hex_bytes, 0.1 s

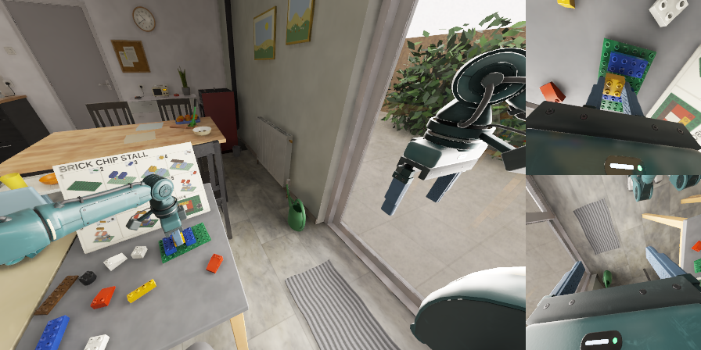R 291 225 259, 0 100 0, -95 0 -30, 110. L -283 489 379, 0 100 0, -56 0 83, 30. Base. Camera 540, 0 54 84, 100 0 0

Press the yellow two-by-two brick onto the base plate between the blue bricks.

8008008008008008000007FC80580E800800800D2E800800800
